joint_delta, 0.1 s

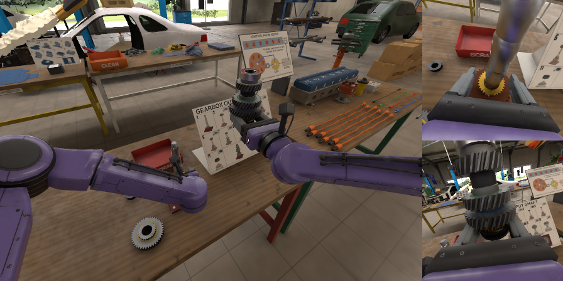R joints 131 47 55 124 -11 52 101, 597 -73 357, 91 40 3, 40 -92 0, 58. L joints 113 23 52 112 14 101 94, 577 141 107, 76 37 -53, 43 -90 0, 74. Torso joints 670. Base. Camera 140 3 619, 78 3 -62, 4 -100 0

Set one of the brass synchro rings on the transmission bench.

R503502503505496506499485 L504501500507500504501460 B500500500
